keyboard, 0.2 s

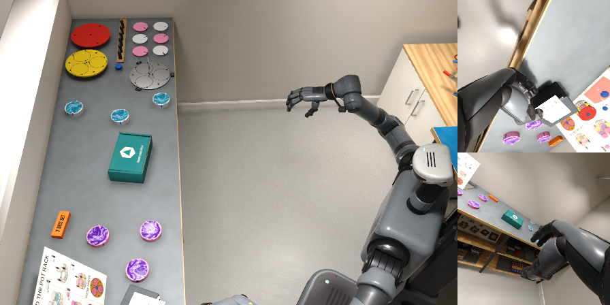R 341 1207 1166, -31 95 6, -93 -31 16, 62, tips 17 7 124, 27 86 125, 6 86 124, -16 86 121. L -112 1471 455, -94 17 29, -16 -99 5, 34, tips 17 -22 123, 26 -72 125, 6 -72 124, -13 -40 67. Base. Camera 2408, 4 79 62, 100 -5 0

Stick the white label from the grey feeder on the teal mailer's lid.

R> x1 L> a15 f3 w1 x12 thumb 0 -8 0 index -1 8 0 middle 0 8 0
